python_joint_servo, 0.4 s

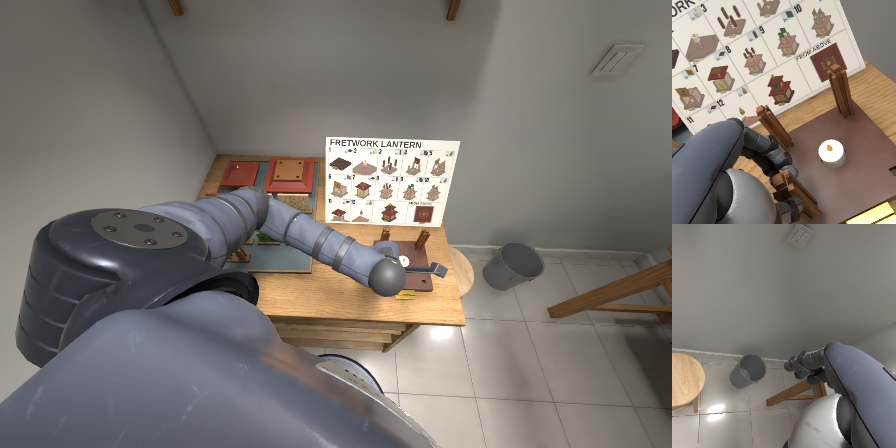R joints -20 132 28 111 101 -50 46, 529 -289 531, 0 0 -100, 100 0 0, 96, tips 15 -12 123, 21 106 124, 4 106 125, -13 107 122, -28 104 102. L joints 42 30 -87 114 5 -96 121, 429 81 130, 11 -17 -98, -83 -56 0, 15, tips 15 -32 124, 23 -62 125, 6 -62 125, -10 -43 56, -22 -42 51. Torso joints 897. Base. Head 35 56. Camera 108 41 767, 46 32 -83, 58 -82 0
right.servo_j([-0.345, 2.299, 0.486, 1.933, 1.764, -0.873, 0.810])
right.gripper.move(0.096)
right.move_thumb(0.015, -0.012, 0.123)
right.move_index(0.021, 0.106, 0.124)
right.move_middle(0.004, 0.106, 0.125)
right.move_ring(-0.013, 0.107, 0.122)
right.move_little(-0.028, 0.104, 0.102)
left.servo_j([0.728, 0.524, -1.524, 1.991, 0.094, -1.674, 2.109])
left.gripper.move(0.015)
left.move_thumb(0.015, -0.032, 0.124)
left.move_index(0.023, -0.062, 0.125)
left.move_middle(0.006, -0.062, 0.125)
left.move_ring(-0.010, -0.043, 0.056)
left.move_little(-0.022, -0.042, 0.051)
torso.move(0.897)
base.move(0.000, 0.000, 0.000)
head.move(0.613, 0.978)

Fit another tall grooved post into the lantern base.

right.servo_j([-0.344, 2.300, 0.486, 1.934, 1.764, -0.873, 0.811])
left.servo_j([0.722, 0.527, -1.533, 1.982, 0.073, -1.667, 2.114])
left.gripper.move(0.000)
left.move_thumb(0.015, -0.043, 0.121)
left.move_index(0.023, -0.057, 0.124)
left.move_middle(0.006, -0.054, 0.122)
left.move_little(-0.021, -0.042, 0.051)
head.move(0.610, 0.977)
